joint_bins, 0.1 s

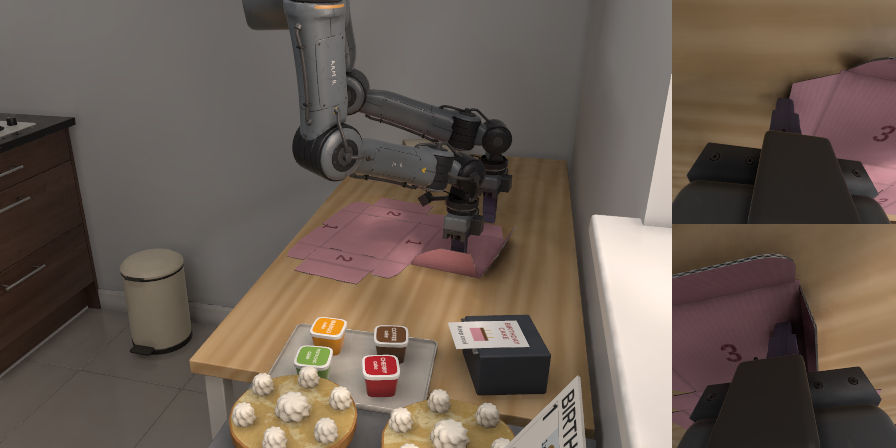R joints -3 -2 -39 77 16 -76 50, 323 -11 14, 0 0 -100, -46 -89 1, 0. L joints 3 0 -9 75 7 -77 -25, 437 208 29, 2 4 -100, -46 -89 -4, 0. Torso joints 695. Base. Camera 71 -1261 648, -1 92 -39, 100 0 -2

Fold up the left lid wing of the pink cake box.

128 128 128 128 128 128 128 0 129 129 128 127 128 129 128 0 128 128 128 128
